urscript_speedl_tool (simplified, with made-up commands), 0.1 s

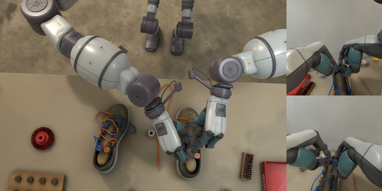R 139 878 66, 61 76 -24, -4 -27 -96, 4, tips 24 41 134, 27 75 136, 9 55 92. L 168 855 77, -30 79 -54, -10 53 84, 0, tips 21 -47 153, 25 -67 155, 9 -56 79. Base. Camera 1023, -1 96 27, 100 1 0

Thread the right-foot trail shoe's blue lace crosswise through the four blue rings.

right: speedl(in_tool([-0.016, 0.001, -0.012, 0.00, 0.00, 0.00]), a=5)
right: rq_move(246)
right: set_thumb([0.000, 0.000, 0.000])
right: set_index([0.000, 0.000, 0.000])
right: set_middle([0.000, 0.000, 0.000])
left: speedl(in_tool([0.000, 0.000, 0.000, 0.00, 0.00, 0.00]), a=5)
left: rq_move(255)
left: set_thumb([0.000, 0.000, 0.000])
left: set_index([0.000, 0.000, 0.000])
left: set_middle([0.000, 0.000, 0.000])
set_base([0.000, 0.000, 0.00])
